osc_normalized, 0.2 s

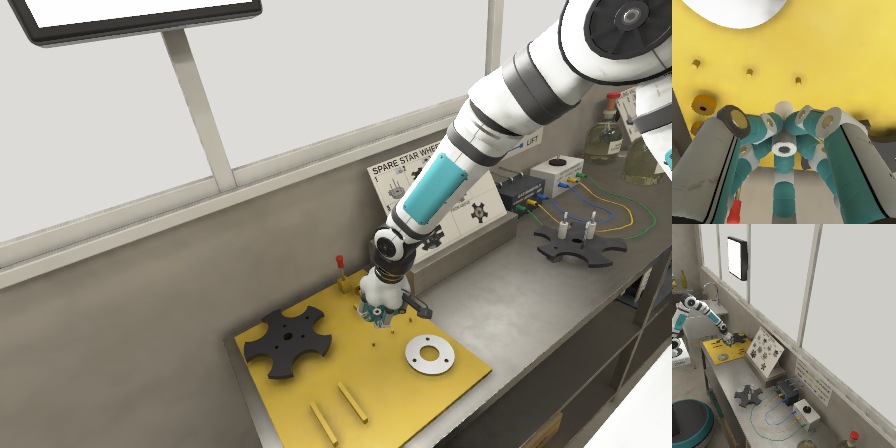R 585 121 928, 32 7 -95, 63 73 26, 15, tips 0 -15 147, 15 -5 146, 9 12 147, -9 12 146, -14 -5 147. Base. Camera 105 424 1489, 78 -39 -48, -52 -84 -16

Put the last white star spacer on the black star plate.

[-0.060, -0.266, 0.074, 0.000, 0.001, -0.124, 1.00, 0.000, 0.000, 0.000, 0.000, 0.000, 0.000, 0.000, 0.000, 0.000, 0.000, 0.000, 0.000, 0.000, 0.000, 0.000, 0.000, 0.000, 0.000]
